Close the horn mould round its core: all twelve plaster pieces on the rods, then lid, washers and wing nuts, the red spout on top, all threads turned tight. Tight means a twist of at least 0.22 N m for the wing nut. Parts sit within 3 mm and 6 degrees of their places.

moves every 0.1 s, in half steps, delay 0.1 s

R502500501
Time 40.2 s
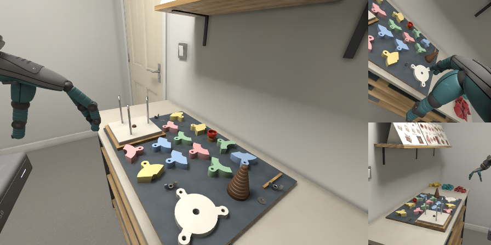C526 R449535308500600500591500541081t513490603i518589604m503590605e349489308

R502494501
R502480501e500482500
R503462499e500464500
R503448499e500450500
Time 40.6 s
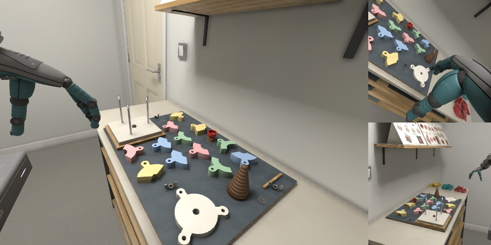C526 R449532308500600500591500541081t513490603i518589604m503590605e349489308

R501446498e500450500
R500450500e500452500
R502464501e500454500
hold
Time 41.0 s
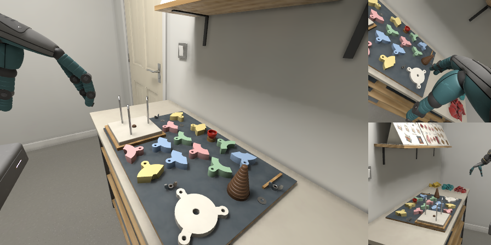C526 R449523308500600500591500541081t513490603i518589604m503590605e349480308

hold
hold
hold
hold
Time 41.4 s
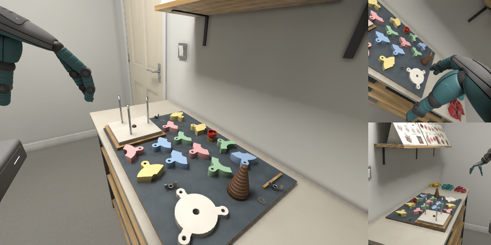C526 R449522308500600500591500541081t513490603i518589604m503590605e349476308

hold
B504498502
B512492506
B524485511
B535479515
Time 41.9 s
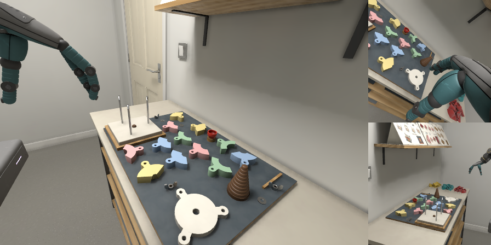C526 R452521309501600500591500542081t513490603i518589604m503590605e352476308

B544474519
B550470523
B555468525
B557467525
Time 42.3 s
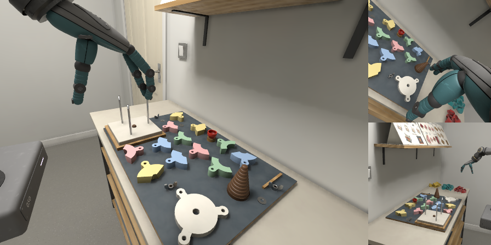C526 R471522312500600500588500547081t513490603i518589604m503590605e372476306

R502500501 B556467525
B552469524
B546472521
B538477517
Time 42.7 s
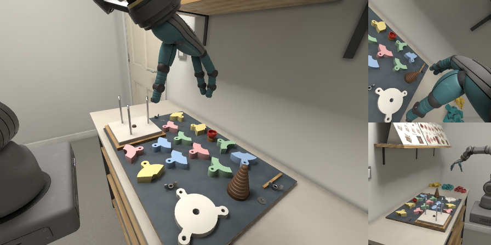C526 R500522319500600500584500554081t513490603i518589604m503590605e398476306

B528483513
B516490508
hold
hold
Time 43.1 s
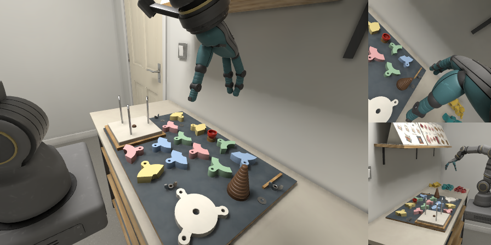C526 R512522323500600500583500556081t513490603i518589604m503590605e413476306

hold
hold
hold
hold
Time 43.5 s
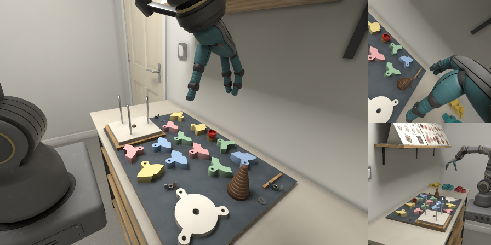C526 R511522323500600500583500556081t513490603i518589604m503590605e413476306

R516502504t500501501i500499501m500498500
R534506506500498500500t500507501i500493501m500493500
R564520512500496500500t500511501i500488501m500488500
R585534517500492500500t500514501i500490500m500488500
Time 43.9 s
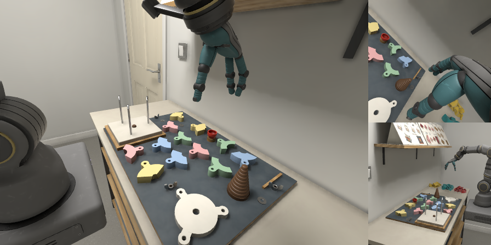C526 R514522324500600500582500557078t513494604i518583606m503585605e415476307

R597560526500488500500t500512500i500494499m500488500
R595584532500484500500t500510500i500493499m500493500
R575612533501478498500t500505500i500497500m500495500
R556630532501474498500t500503500i500496500m500496500
